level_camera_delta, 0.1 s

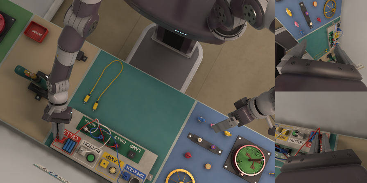R -298 1302 106, -10 64 -76, -99 0 12, 12. L 302 1126 136, -53 82 -22, -68 -57 -46, 94. Base. Camera 1385, 1 98 21, 100 -1 0

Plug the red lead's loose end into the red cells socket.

R502505499500500500488 L500500500 B500500500
